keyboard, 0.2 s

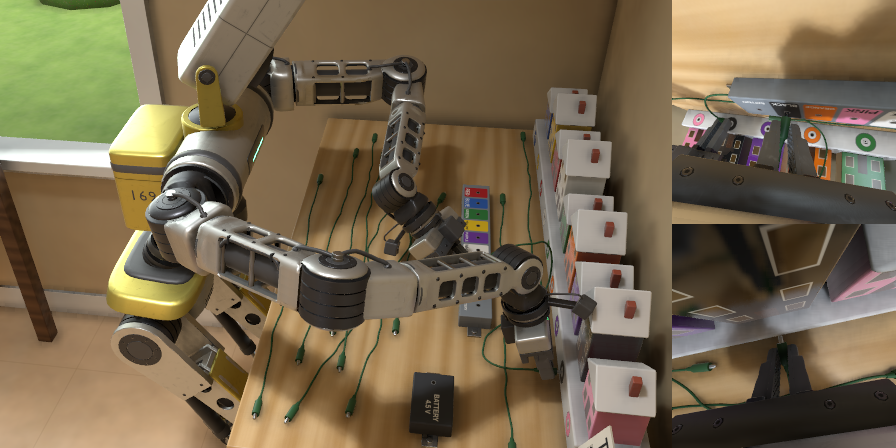R 317 914 812, 34 94 -5, -14 0 -99, 11. L 230 893 1003, 68 64 -37, 48 0 88, 11. Base. Camera 951, -1 61 79, 100 2 0

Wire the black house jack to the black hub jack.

R> d9 s1 x11 L> f14 x11
